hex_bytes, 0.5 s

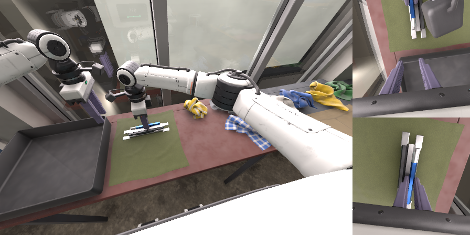R -143 444 343, 0 100 0, -25 0 97, 13. L -311 360 326, 1 100 0, 25 0 -97, 41. Base. Head -14 49. Camera 1277, 0 75 66, 100 0 0

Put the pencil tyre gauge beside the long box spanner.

801802807800800800C70800800800800800800AE3800800800800800
